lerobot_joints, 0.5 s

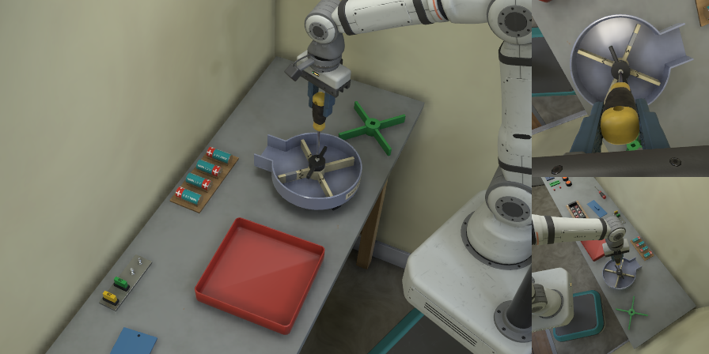R joints -16 10 110 -1 60 -76, 490 118 270, 0 -1 -100, 100 4 0, 31. Torso joints 487. Base. Camera -209 954 1268, 48 -46 -75, -69 -72 0
{"j1.pos": -15.7, "j2.pos": 9.8, "j3.pos": 110.0, "j4.pos": -0.7, "j5.pos": 60.0, "j6.pos": -76.1, "grip.pos": 28, "t1.pos": 487.1, "forward.pos": 0.0, "left.pos": 0.0, "turn_left.pos": 0.0}

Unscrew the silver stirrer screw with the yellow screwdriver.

{"j1.pos": -15.1, "j2.pos": 10.2, "j3.pos": 109.3, "j4.pos": -0.4, "j5.pos": 60.4, "j6.pos": -6.1, "grip.pos": 0, "t1.pos": 487.2, "forward.pos": -0.2, "left.pos": 0.0, "turn_left.pos": 0.0}
